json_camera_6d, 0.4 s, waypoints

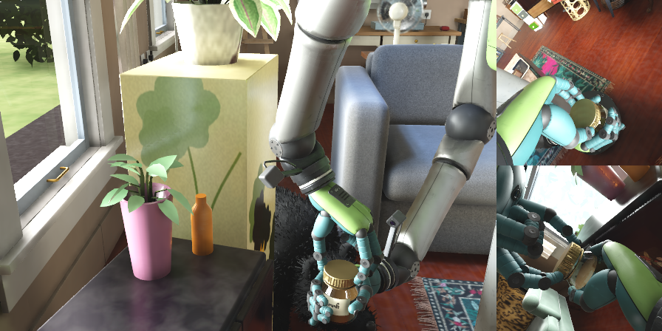R 143 220 776, -21 30 -93, -98 -10 19, 26, tips 15 27 122, 21 72 123, 4 63 123, -12 67 119, -28 87 110. L 149 164 788, -1 93 36, -85 -19 49, 45, tips 18 -16 124, 23 -77 125, 4 -74 125, -10 -43 56, -22 -42 50. Camera 492, 0 -93 -36
{"right": {"position": [0.143, 0.220, 0.776], "rotation": [0.034, -0.949, -0.314, -0.976, -0.099, 0.193], "gripper": 0.026, "thumb": [0.015, 0.027, 0.122], "index": [0.021, 0.072, 0.123], "middle": [0.004, 0.063, 0.123], "ring": [-0.012, 0.067, 0.119], "little": [-0.028, 0.087, 0.110]}, "left": {"position": [0.149, 0.164, 0.788], "rotation": [-0.524, 0.300, -0.797, -0.852, -0.190, 0.488], "gripper": 0.045, "thumb": [0.018, -0.016, 0.124], "index": [0.023, -0.077, 0.125], "middle": [0.004, -0.074, 0.125], "ring": [-0.010, -0.043, 0.056], "little": [-0.022, -0.042, 0.050]}}

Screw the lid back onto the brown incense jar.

{"right": {"position": [0.144, 0.220, 0.777], "rotation": [0.031, -0.948, -0.317, -0.980, -0.091, 0.175], "gripper": 0.032, "thumb": [0.015, 0.023, 0.122], "index": [0.021, 0.076, 0.123], "middle": [0.004, 0.068, 0.123], "ring": [-0.012, 0.071, 0.119], "little": [-0.028, 0.090, 0.109]}, "left": {"position": [0.150, 0.165, 0.790], "rotation": [-0.534, 0.299, -0.791, -0.845, -0.196, 0.497], "gripper": 0.027, "thumb": [0.011, -0.061, 0.108], "index": [0.022, -0.052, 0.119], "middle": [0.006, -0.052, 0.117], "ring": [-0.010, -0.043, 0.055], "little": [-0.022, -0.042, 0.051]}}
